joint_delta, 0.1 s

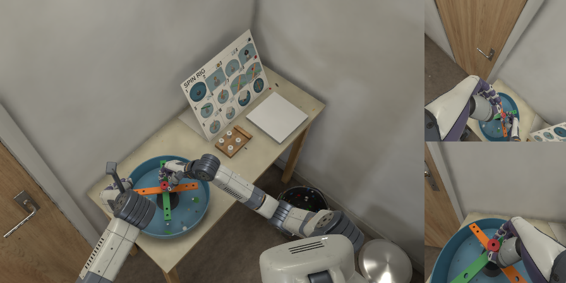R joints 26 12 -15 96 25 -69 40, 637 -106 148, 10 53 -84, 98 -17 1, 15, tips 15 27 124, 15 67 125, 7 45 63, -10 43 56, -22 42 51. L joints 113 36 -86 108 -103 83 -30, 577 52 492, 38 -68 -63, -56 -71 42, 1, tips 15 -39 123, 21 -53 124, 4 -55 125, -12 -56 122, -27 -58 109. Torso joints 767. Camera 88 241 1470, 35 -39 -85, -74 -67 0

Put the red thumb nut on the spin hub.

R495500498497496511498485t502513497i502486497m500500500r500499500l501500500 L500500500500500500500502t500500501i500497501m499499500r500500500l500500500
